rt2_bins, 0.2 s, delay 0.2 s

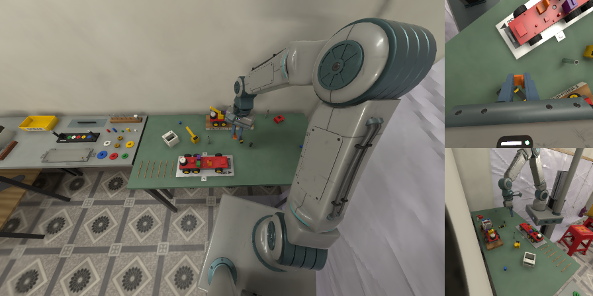R 411 240 128, -22 4 -98, 16 99 0, 17. Base. Camera -9 186 675, 52 14 -84, 28 -96 1

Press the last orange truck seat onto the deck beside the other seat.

0 98 154 118 127 128 160 254 128 128 128
